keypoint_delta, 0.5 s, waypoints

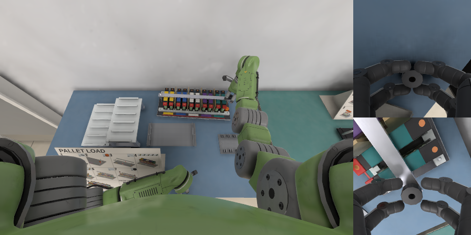R 331 716 518, 0 100 -1, 55 1 84, 23, tips 19 -19 131, 18 20 130, -18 20 130, -18 -19 131. L 12 813 45, 0 100 0, 42 0 -91, 3, tips 18 10 128, 18 -10 130, -18 -9 129, -18 9 130. Base. Head 0 62. Camera 818, 0 88 47, 100 0 0

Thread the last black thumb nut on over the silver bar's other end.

R500500500502500504497500497t500500500i500500500m500500500r500500500 L505479523501499507497499494t500498500i500507497m500504498r500492497 B500500500 E501500
